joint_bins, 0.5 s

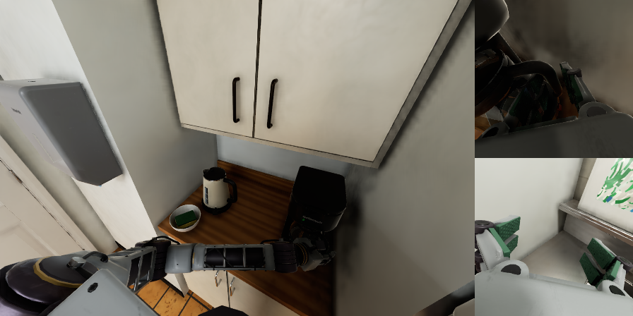R joints -1 43 54 113 -79 93 -24, 452 -520 464, 72 60 -35, 58 -80 -17, 112. L joints 27 27 -64 109 4 -42 -141, 544 -97 113, 66 -58 -48, -65 -76 1, 34. Torso joints 501. Camera 105 39 725, 76 40 -52, 46 -89 0

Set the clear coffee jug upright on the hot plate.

128 128 128 128 128 128 128 255 124 134 129 136 126 128 130 78 128
